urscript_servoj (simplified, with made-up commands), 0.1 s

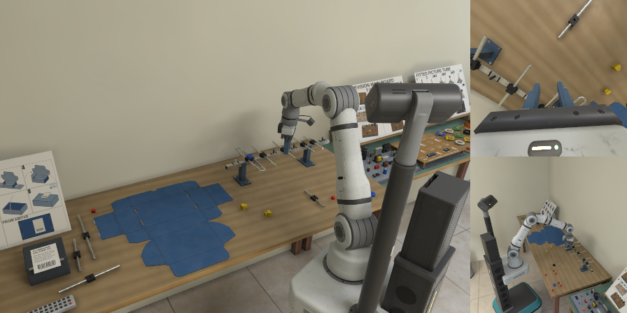R joints 31 25 91 0 64 122, 534 -281 170, 0 0 -100, -46 89 0, 34. Torso joints 386. Base. Camera -329 1009 1003, 58 -65 -49, -74 -68 2
servoj([0.5363, 0.4346, 1.5960, 0.0054, 1.1098, 2.1285])
rq_move(175)
set_torso([0.386])
set_base([0.000, 0.000, 0.0000])

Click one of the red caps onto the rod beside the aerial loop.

servoj([0.6342, 0.3873, 1.6811, 0.0023, 1.0729, 1.8838])
set_base([0.000, 0.000, -0.0003])
